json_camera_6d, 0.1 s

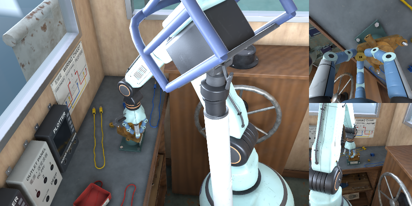R -75 125 1243, 5 76 65, -19 -63 75, 20, tips 0 -18 146, 16 10 146, -16 9 146. Base. Camera 1010, -5 -75 -66
{"arm": {"position": [-0.075, 0.125, 1.243], "rotation": [-0.980, 0.164, -0.114, -0.193, -0.629, 0.753], "gripper": 0.020, "thumb": [0.000, -0.018, 0.146], "index": [0.016, 0.010, 0.146], "middle": [-0.016, 0.009, 0.146]}, "base": [0.000, 0.000, 0.000]}

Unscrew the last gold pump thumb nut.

{"arm": {"position": [-0.076, 0.124, 1.242], "rotation": [-0.772, 0.445, -0.454, -0.633, -0.478, 0.609], "gripper": 0.005, "thumb": [0.000, -0.007, 0.141], "index": [0.002, 0.001, 0.138], "middle": [0.000, 0.000, 0.138]}, "base": [0.000, 0.000, 0.000]}
